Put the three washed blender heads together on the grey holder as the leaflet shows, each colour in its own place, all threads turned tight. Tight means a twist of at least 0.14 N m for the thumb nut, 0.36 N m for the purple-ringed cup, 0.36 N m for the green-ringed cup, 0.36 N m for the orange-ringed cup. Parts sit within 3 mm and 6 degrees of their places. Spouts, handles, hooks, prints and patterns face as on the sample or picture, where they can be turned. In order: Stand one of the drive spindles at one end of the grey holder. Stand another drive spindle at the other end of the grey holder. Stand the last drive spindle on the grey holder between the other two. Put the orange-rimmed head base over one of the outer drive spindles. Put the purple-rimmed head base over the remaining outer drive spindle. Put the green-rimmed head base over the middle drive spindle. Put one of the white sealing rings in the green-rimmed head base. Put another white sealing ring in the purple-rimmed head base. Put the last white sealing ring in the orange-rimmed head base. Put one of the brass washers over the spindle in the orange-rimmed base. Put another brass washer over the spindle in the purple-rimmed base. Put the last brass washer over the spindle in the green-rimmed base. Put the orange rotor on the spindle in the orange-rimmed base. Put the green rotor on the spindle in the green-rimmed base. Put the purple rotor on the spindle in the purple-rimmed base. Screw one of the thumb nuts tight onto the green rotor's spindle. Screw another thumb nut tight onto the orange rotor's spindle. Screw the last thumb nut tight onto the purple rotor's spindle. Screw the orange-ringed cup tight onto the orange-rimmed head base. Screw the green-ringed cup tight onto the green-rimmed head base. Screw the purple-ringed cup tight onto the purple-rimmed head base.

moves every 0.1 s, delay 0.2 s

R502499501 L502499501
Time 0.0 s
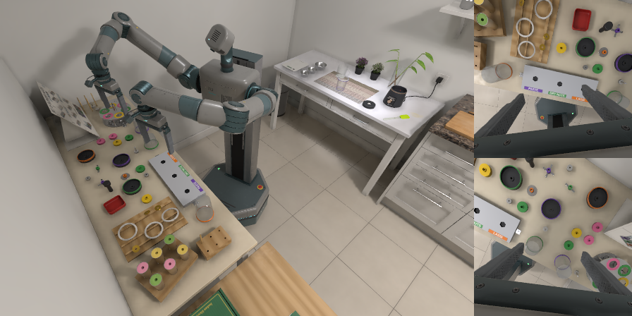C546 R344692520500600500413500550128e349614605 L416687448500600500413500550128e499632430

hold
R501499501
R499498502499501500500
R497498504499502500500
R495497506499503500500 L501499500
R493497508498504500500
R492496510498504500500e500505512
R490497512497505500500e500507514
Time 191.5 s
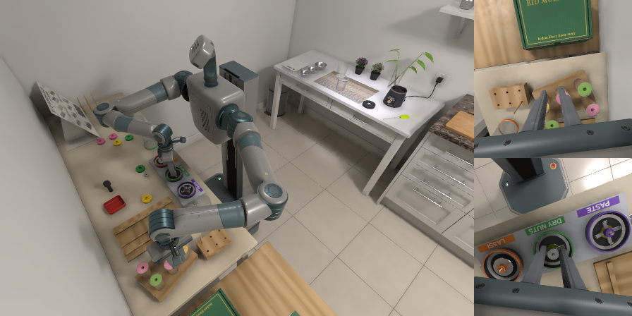C546 R417748464500600500538500407030e342682502 L450719335499600500422500437026e528667366

R501499501499424500500
R501499501499424500500
R500499502500424500500
R500499502500424500500
R500499501500424500500
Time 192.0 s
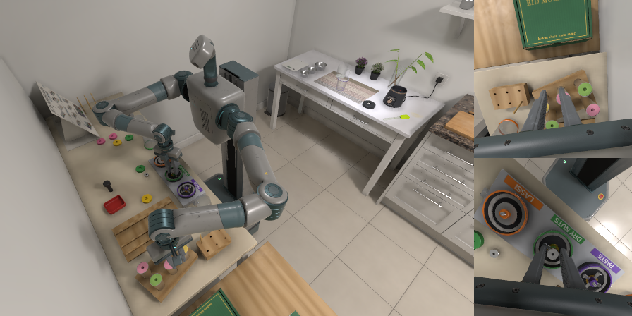C546 R417748464500600500600500496030e342679501 L450719335499600500422500437026e528666366

R500499501500424500500e498494501
R500499501500424500500
R500499501500424500500
R501499501500425500500
R500499501500443500500
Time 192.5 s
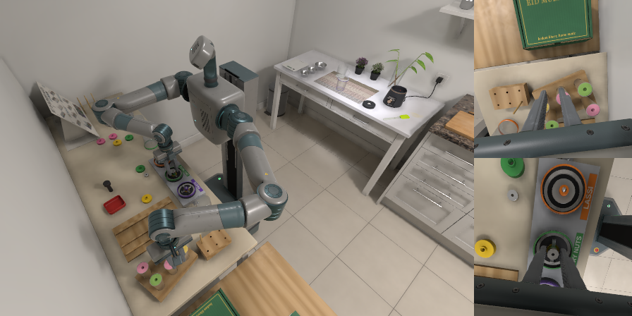C546 R417748464500600500561500579030e342677501 L450719335499600500422500437026e528667366

R500500502500465500488
Re499496501
hold
R500499501
hold
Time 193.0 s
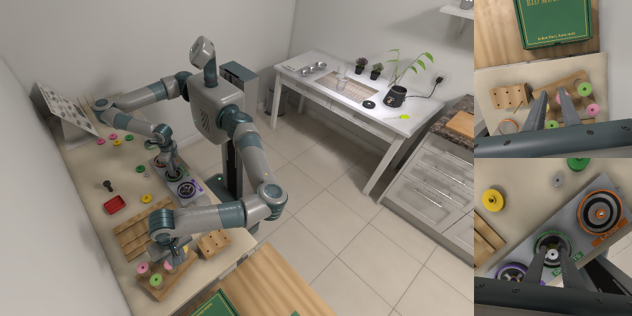C546 R417748464500600500515500599030e342676501 L450719335499600500422500437026e528667366

hold
R501499501500502500500
R501499501500516500500
R501499501500535500500
R501499501499551500500
R500499501499559500500
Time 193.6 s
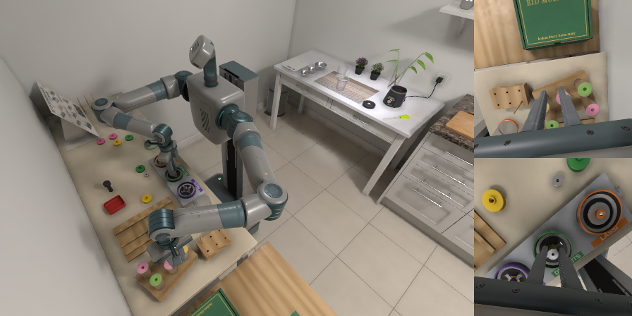C546 R417748464500600501523500597024e342676501 L450719335499600500422500437026e528667366

R500499501499562500500
R500499501499563500500
R500499501499564500500
R500500501499563500500
R500500501500548500500e499502501
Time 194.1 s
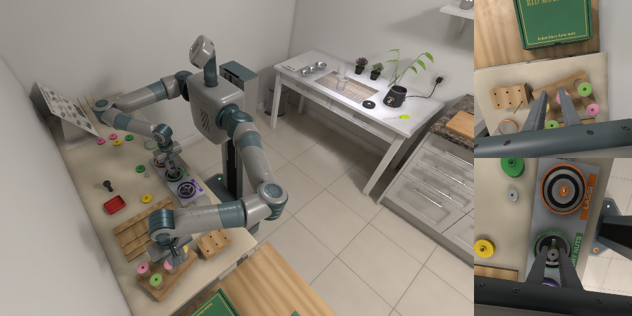C546 R417748464500600500591500542024e342678501 L450719335499600500422500437026e528667366

R500499501500529500500
hold
hold
hold
hold
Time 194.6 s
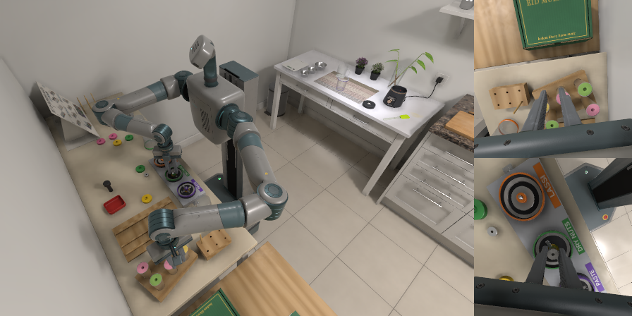C546 R417748464500600500600500501024e342679502 L450719335499600500422500437026e528667366

R500499501499517500500
R500499501499534500500
R500499501500548500500
R500499501500553501500
R500499501500556501500
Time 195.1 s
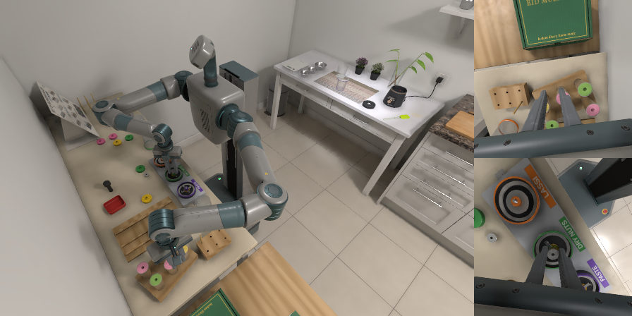C546 R418748464501600500598499480024e342680502 L450719335499600500422500437026e528667366

R500499502500556500500
R500499502500556500500
R500500502500554500500e499503501
R500500502500540500500
hold
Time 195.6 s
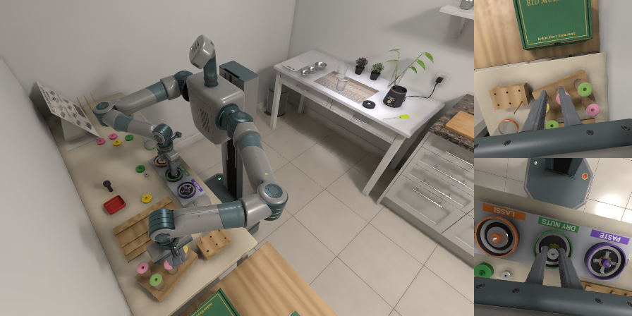C546 R417748464500600500558500419024e342682502 L450719335499600500422500437026e528667366

R500499502500510500500
hold
hold
hold
R500499501500508500500
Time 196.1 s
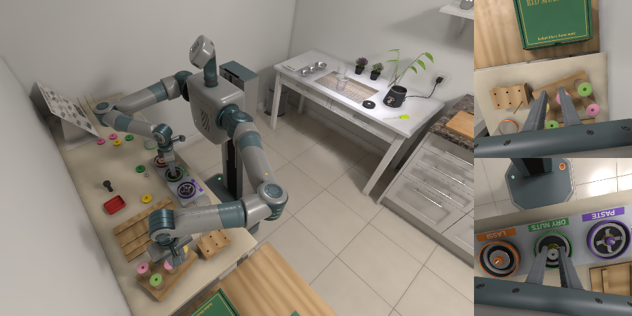C546 R417748464500600500534500406024e342681502 L450719335499600500422500437026e528667366

R500499501500514500500
R500499501500514500500
hold
hold
hold
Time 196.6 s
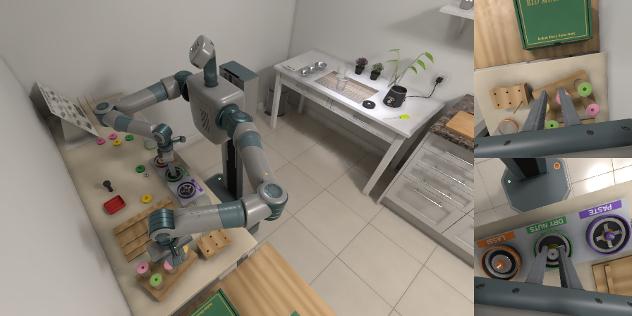C546 R417748464500600500523500403024e342682502 L450719335499600500422500437026e528667366

hold
hold
R500499502500501500512
hold
hold
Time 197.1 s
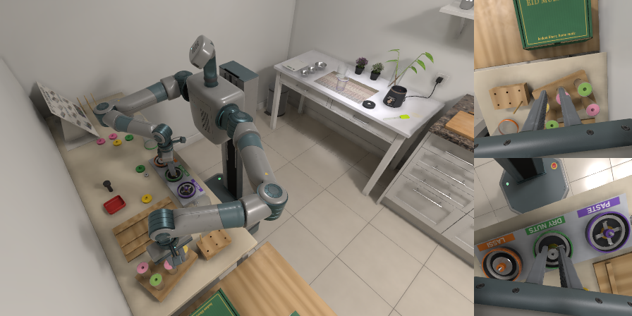C546 R417748464500600500520500402035e342682502 L450719335499600500422500437026e528667366

hold
R500495501
R500486502
R493477509
R481471520
R465472534
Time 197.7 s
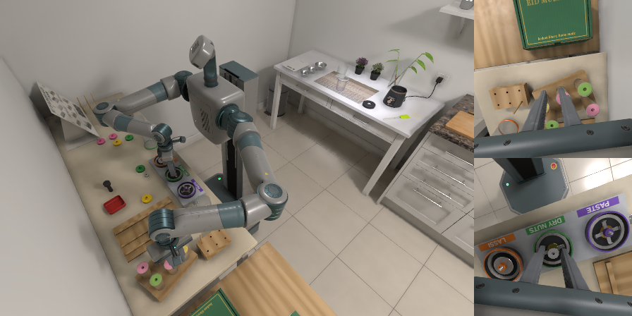C546 R417746464500600500520500402035e341680502 L450719335499600500422500437026e528667366

R451476547
R442481557
R438484561
R437485562e471490602
R437486563
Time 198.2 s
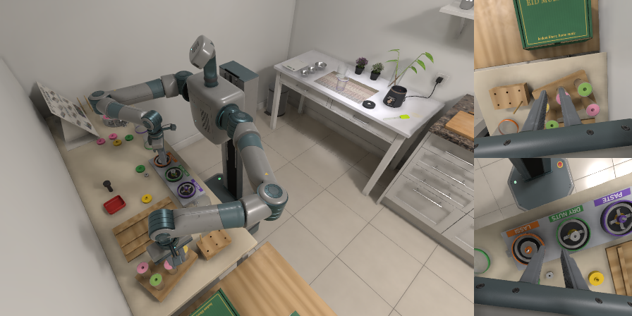C546 R398736481501600499520499402035e328674529 L450719335499600500422500437026e528667366

R436486563
R436487564
R436488564
R436489564
R435490564
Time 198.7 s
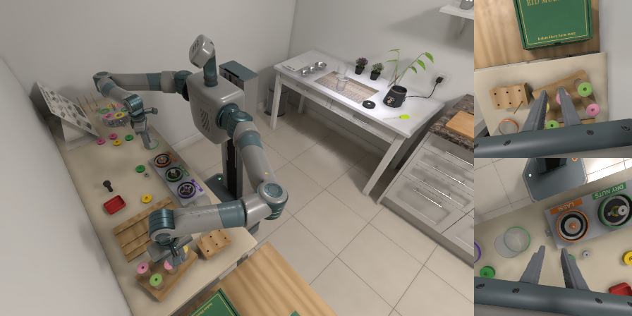C546 R372731505501600499520499402035e322672574 L450719335499600500422500437026e528666366

R435491563500499501500e531499597 Le496500499
R435492563500497501500
R435492564501494501500
R435493564501490501500
R435495564501485501500
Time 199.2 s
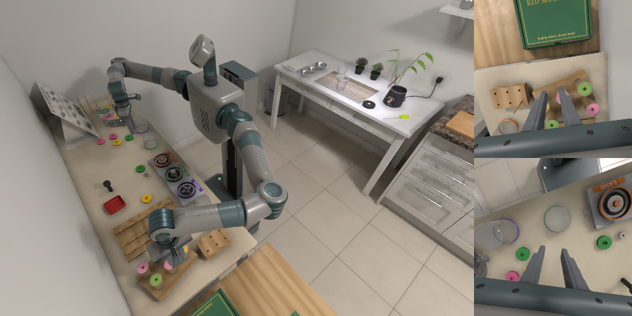C546 R346727530501600499523499403035e334672614 L450719336499600500422500437026e528666366

R435496563500481501500
R435496563500479501500
R435496563500478501500
R435497563500478501500
R435497563501478502500
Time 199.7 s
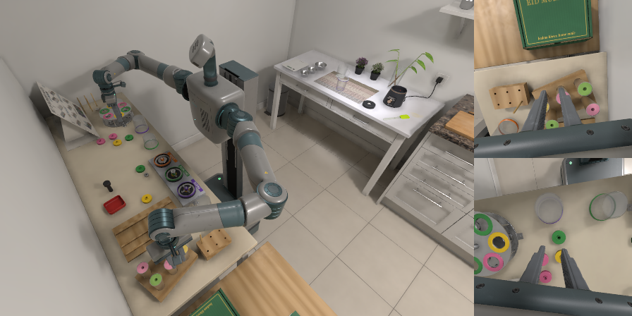C546 R322726552501600499543499410035e348673634 L450719336499600500422500437026e528666366

R435497563501478502500
R435497563501478502500
R434497563501478501500
R434498562501478501500
R434498561501478501500
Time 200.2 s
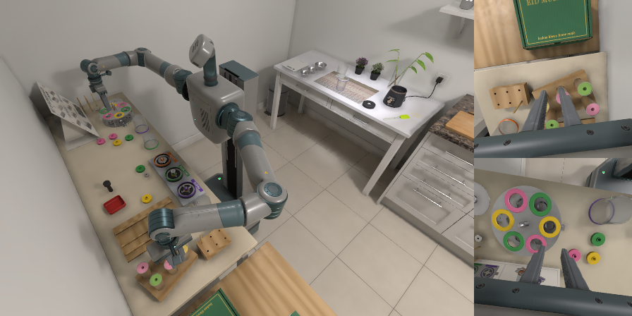C546 R296724577501600499568499426035e353673639 L450719336499600500422500437026e528666366

R435498561500478501500
R435498561500478501500e477498473 Le498500501
R438499558501478502500
R441499554501480502500
R451499546502483502500
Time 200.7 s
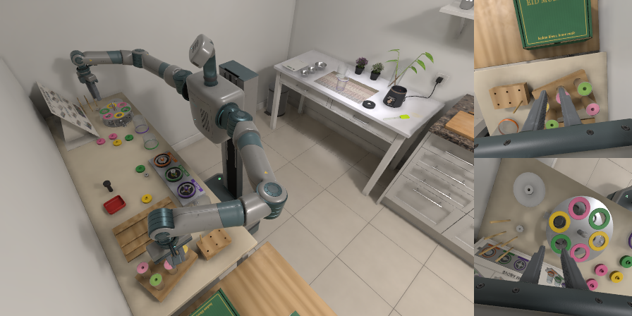C546 R268724604501600498588498452035e346673632 L450719336499600500422500437026e528666366

R464501533502487501500
R476501521502491502500
hold
R494500503
hold
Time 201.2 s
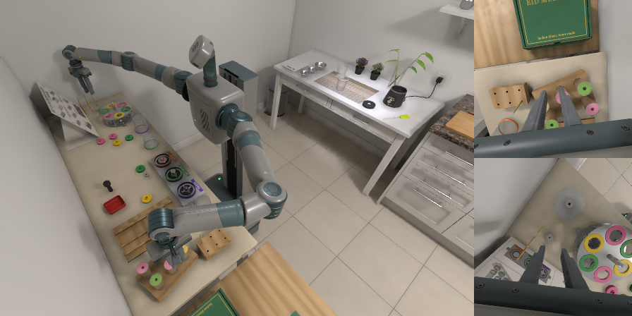C546 R254725618501600499595499467035e337671619 L449719336500600500422500437026e528666366

hold
hold
hold
hold
hold
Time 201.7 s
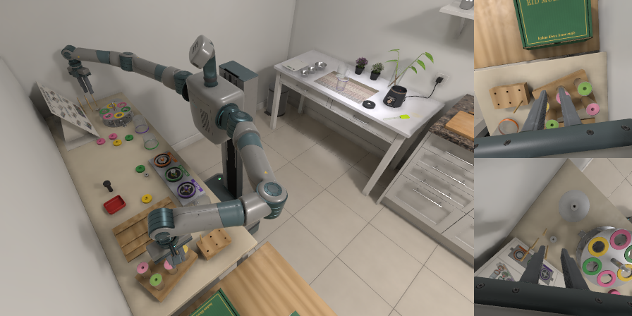C546 R252725618500600500595500469035e337671619 L450719336500600500422500437026e528666366

R502498498
hold
hold
R502498499
hold
hold
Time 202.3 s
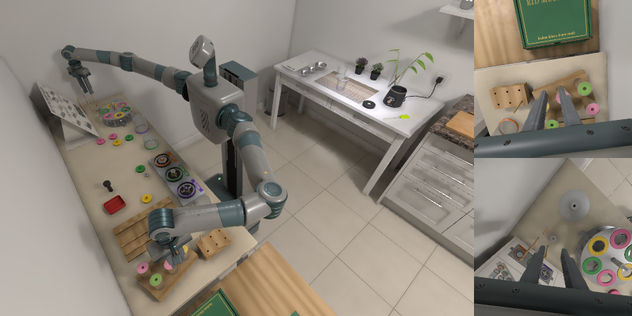C546 R252725618500600500595500469035e337671619 L450719336500600500422500437026e528666366

hold
R502507500
R502517500
R502529500
R502538500
R502543501
R502545501
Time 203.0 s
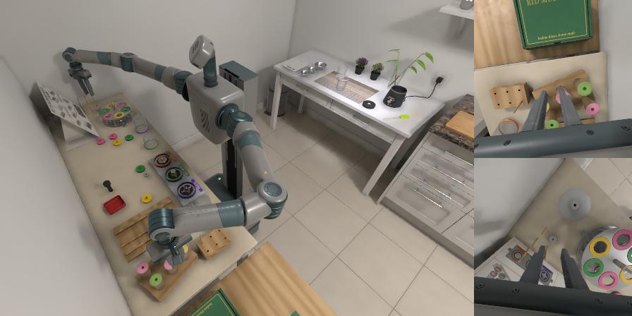C546 R253733617500600500595500468035e338674620 L450719336500600500422500437026e528666366

R502539500
R502531500
R501518500
hold
R501502500
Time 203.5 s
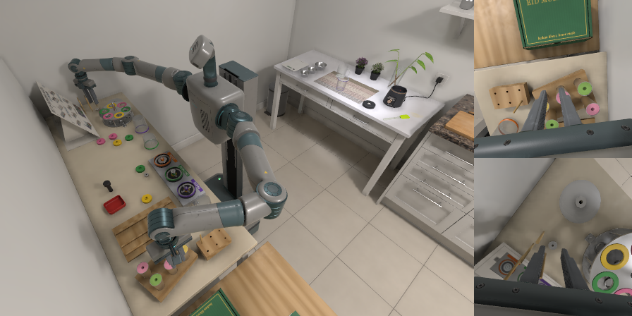C546 R253747618500600500595500469035e338679621 L449719336500600500422500437026e528666366

R502500500500500500500
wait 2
R501498500
hold
R501502500
R501509499
R501517500
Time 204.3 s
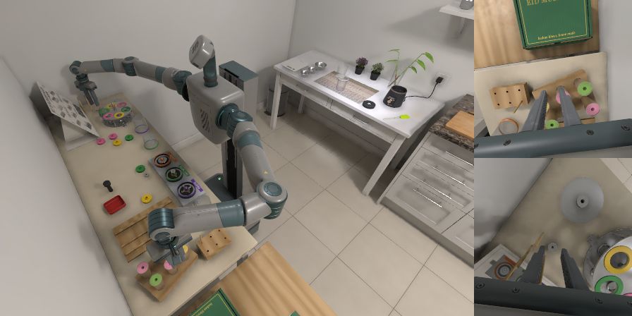C546 R253748618500600500595500468035e338679621 L450719336500600500422500437026e528666366

R500522499
R501523500
R501521500
R502516501
R501509500
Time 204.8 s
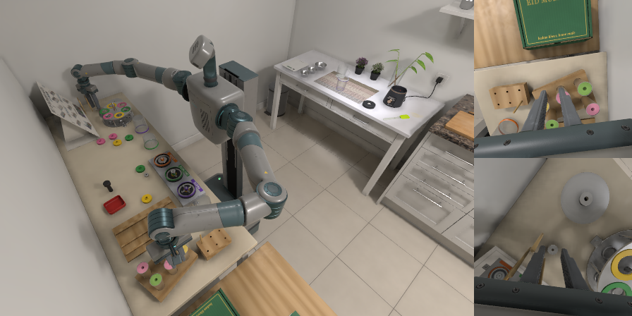C546 R253756617500600500595500469035e338682620 L450719336500600500422500437026e528666366

R501504500500500500464
hold
hold
hold
hold
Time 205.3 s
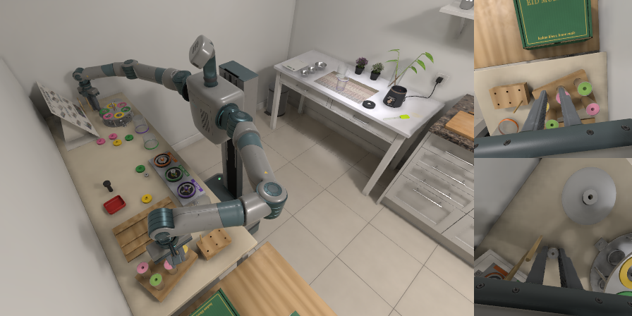C546 R253759618500600500595500468023e337683619 L450719336500600500422500437026e528666366

hold
R501490500
R501478500
R502460500
R502443500
R502428500
R502418499500499500500
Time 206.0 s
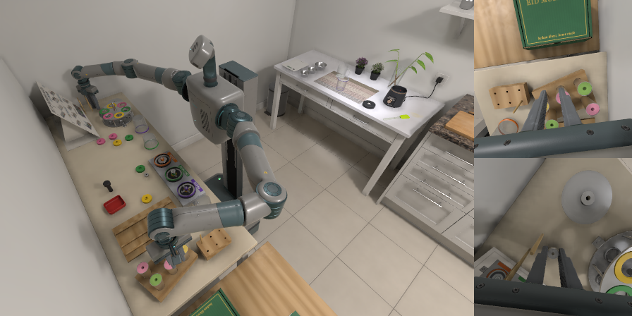C546 R252750617500600500595500469023e338679620 L449719336500600500422500437026e528666366

R505416491500495500500
R510423480500488500500
R518445459500474500500e503482504
R526468440501461500500e505492508 Le498504499
R532487425500452499500
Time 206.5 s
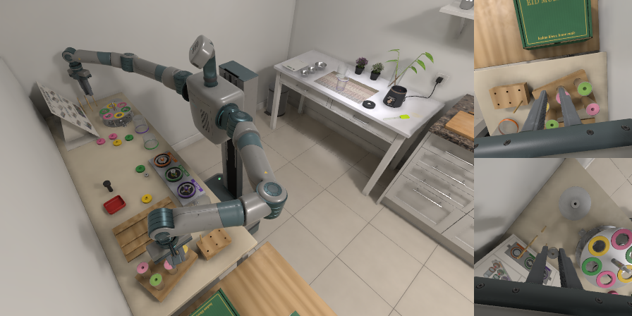C546 R254720612499600500598501480023e338670621 L450719336500600500422500437026e528666366

R535497418500448499500
R536500416499446499500
R536502415499446499500
R536502415499446499500
R536502414500446499500
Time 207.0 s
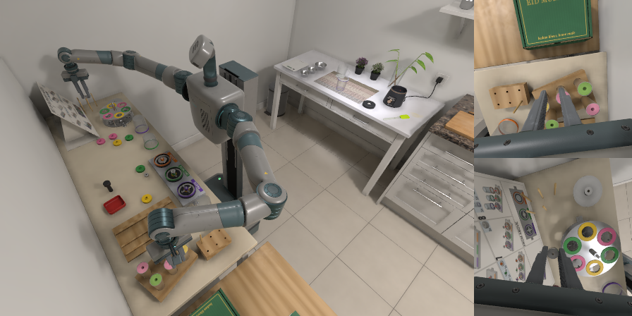C546 R266717584499600501591501541023e339670622 L449719336500600500422500437026e528667366

R536503413500445499500
R536504414500445499500e481499465
R536508415499446498500e480500461
R535512416499446499500e479501456
R535516417499447499500e480505454
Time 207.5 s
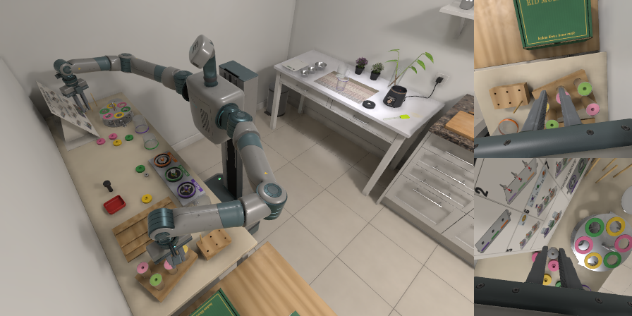C546 R279718550499600501539499592023e333671611 L450719336500600500422500437026e528667366

R534520418499447499500e480505448
R534523419499448499500
R534524419500448500500
R534524419499449500500
R533523421499449500500
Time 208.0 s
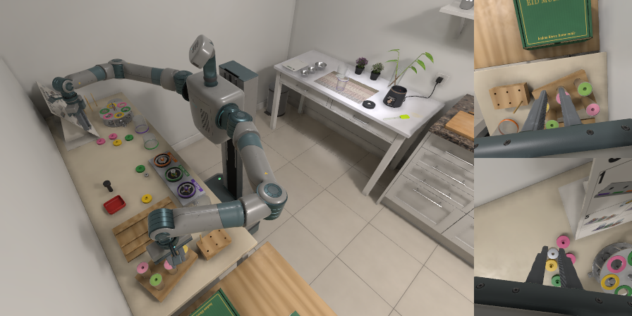C546 R294726514500600501460499592023e325673592 L450719336500600500422500437026e528667366

R531522426499453500500
R527519434499457500500
R522515449499467500500
R516511463499476500500
R510506479499486500500
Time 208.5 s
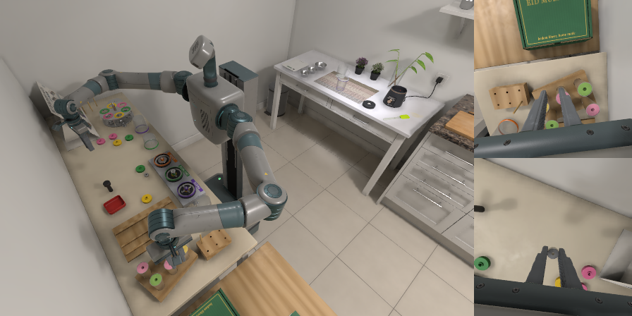C546 R306735485500600501414500550023e322677568 L450719335500600500422500437026e528667366

hold
hold
R501500501500499500500
R500499501
hold
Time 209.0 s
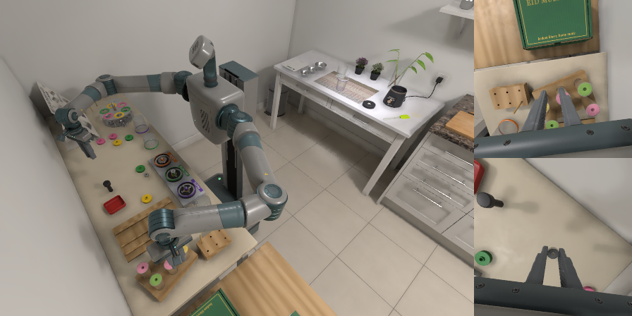C546 R308737480500600500408500539023e322678564 L450719335499600500422500437026e528667366

hold
B495503500
B487508500
B478514500
B470520501
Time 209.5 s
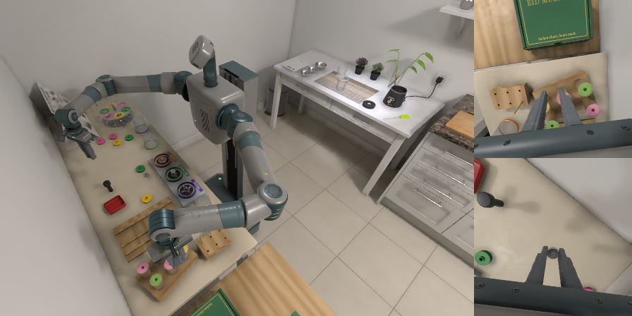C546 R311738480501600500408501539023e325678564 L453719336500600500422500437026e531667367

R504497501500500501500 B462525501
B455529501
B450532501
B447534501
B445535501
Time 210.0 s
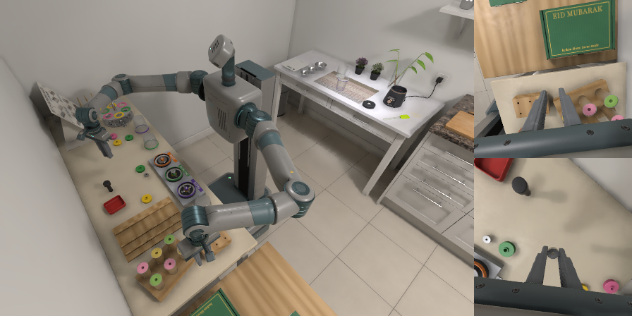C546 R336737482500600500408500539023e350678566 L479719339500600500423500437026e557667370

B444536501
B445535501
B447534501
B451532501
B456529500
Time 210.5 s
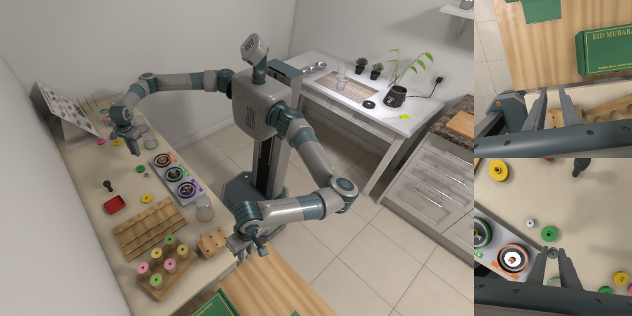C546 R372737486500600500408500539023e385678570 L515719342499600500423500436026e593667374

B462524500
B469519501
B477514501
B486509500
R499500501
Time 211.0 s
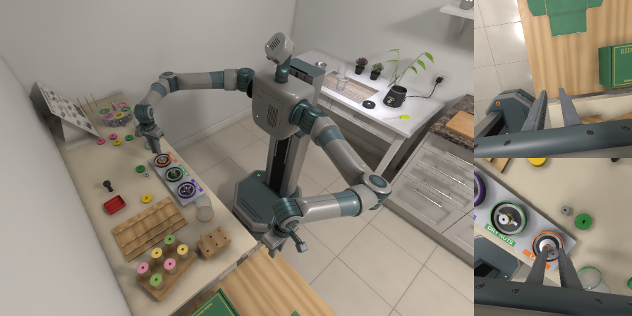C546 R395737488500600500408500538023e408678572 L539719345499600500423500436026e616667377

hold
hold
hold
hold
hold
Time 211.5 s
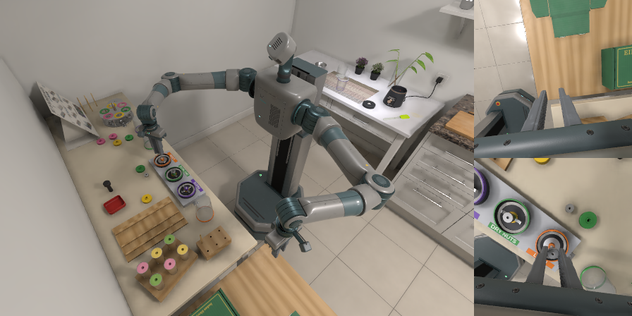C546 R396737488500600500408500538023e409678572 L539719345500600500423500436026e617667377

hold
hold
hold
R501505502
R502509502
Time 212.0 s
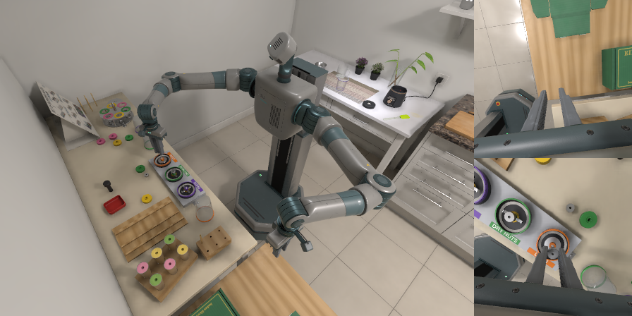C546 R396737488500600500408500538023e410678572 L539719345500600500423500436026e618667377

R501514503
R501514502
R500511502
hold
hold
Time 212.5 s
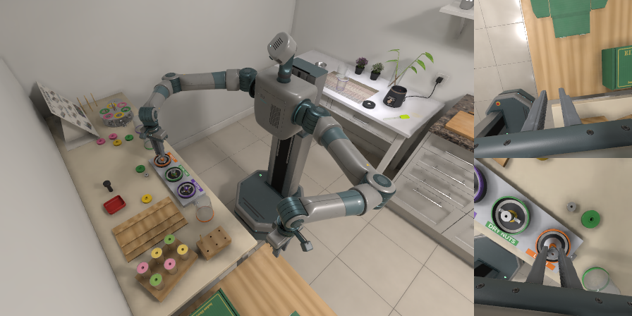C546 R397742489500600500408500538023e410680573 L539719345499600500423500436026e618667377

hold
R501499501
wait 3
R500499502
hold
hold
R500504502
R500508502499501500500
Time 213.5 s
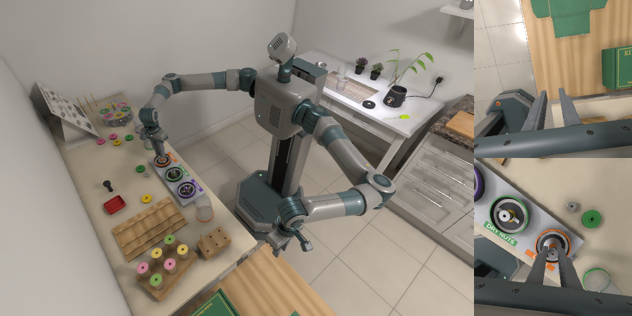C546 R397742489500600500408500538023e410681573 L540719345499600500423500436026e618667377

R500511502
R501510502
R501509501500500500500
R500507501
R500506501
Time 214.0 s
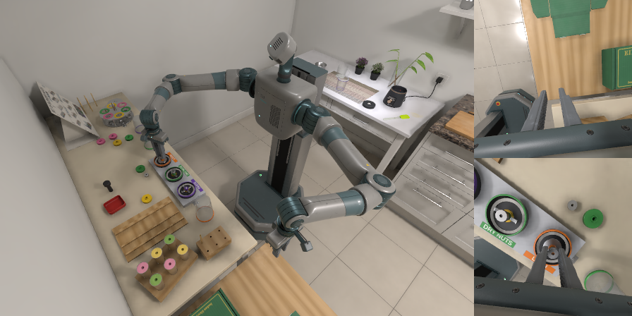C546 R397746489500600500408500539023e410682574 L539719345499600500423500436026e618667377

hold
hold
R500500502
R500495502
R500490502
R500486501
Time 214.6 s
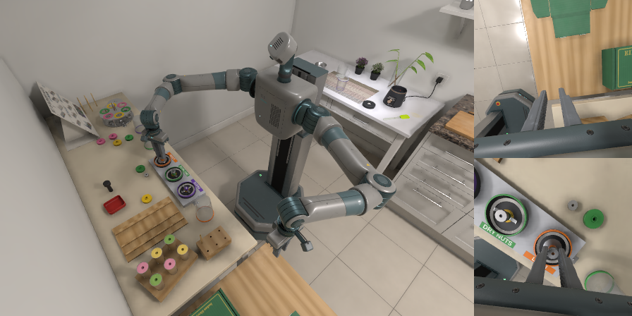C546 R397746489500600500408500539023e410683574 L540719345499600500423500436026e617667377

R501487501
hold
hold
hold
hold
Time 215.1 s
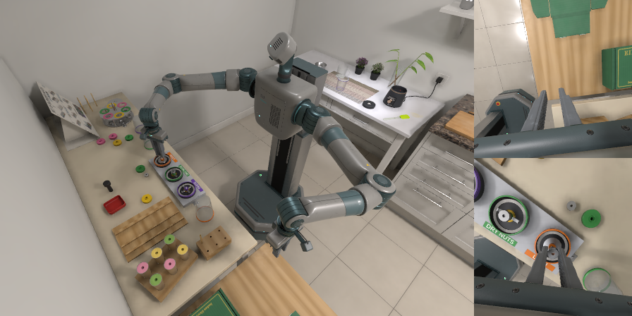C546 R397742489500600500408500539023e410681574 L540719345499600500423500436026e618667377

R501503501
R501508501
R501510501
R501510501
R500508501
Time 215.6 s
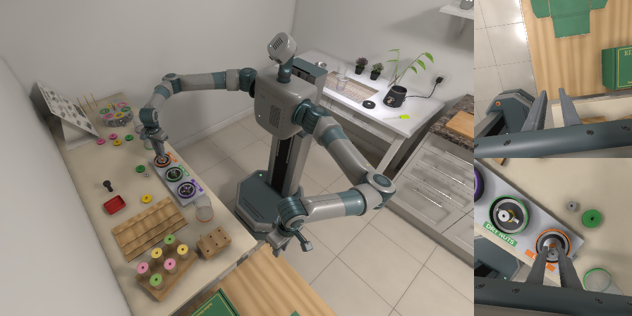C546 R397744489500600500408500539023e410682573 L540719345499600500423500436026e618667377

R500507501
R500505501
hold
hold
R500500502
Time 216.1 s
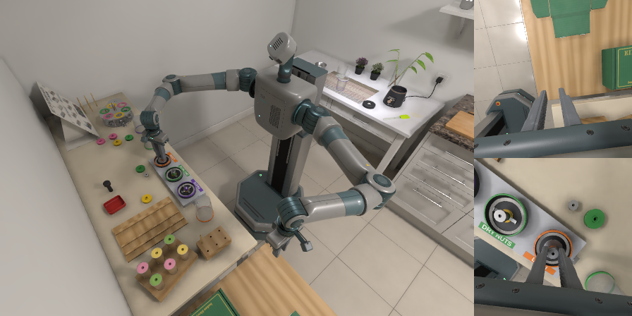C546 R397747489500600500408500539023e410683573 L540719345499600500423500436026e618667377

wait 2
R500500502500523500505
R500500502500546500500
R500500502500564500500
R500500502500571500500
R500500502500574500500
